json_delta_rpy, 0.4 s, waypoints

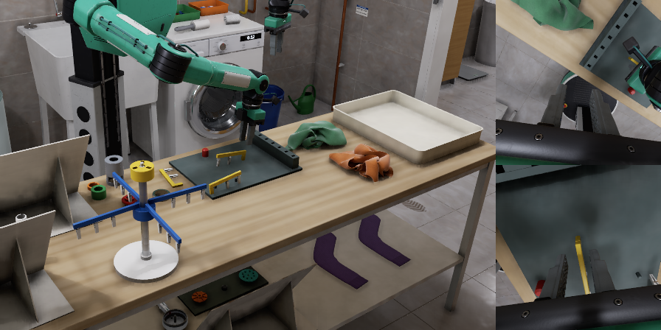R 548 -1 89, -5 -12 -99, 91 -41 0, 29. L 547 189 358, 0 0 -100, -1 -100 0, 31. Base. Camera 1459 -1650 1017, -42 77 -48, 87 50 4

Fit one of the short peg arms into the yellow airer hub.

{"right": {"position": {"x": -1.7, "y": -4.9, "z": -39.8}, "rotation": {"roll": 0.4, "pitch": 0.3, "yaw": 0.0}}, "left": {"position": {"x": 0.1, "y": -0.3, "z": 0.0}, "rotation": {"roll": 0.1, "pitch": 0.0, "yaw": 0.0}}, "base": {"forward": -0.1, "left": -0.1, "turn_left": 0.0}}
